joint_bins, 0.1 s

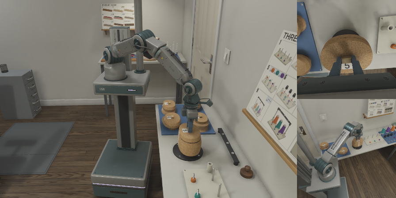R joints -42 64 13 64 -14 54 -42, 498 490 136, 0 0 -100, 99 13 0, 27. Torso joints 600. Base. Camera 1455 406 740, -90 -12 -42, -12 99 -2

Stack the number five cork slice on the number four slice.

128 129 128 127 128 128 128 44 128 128 128 128
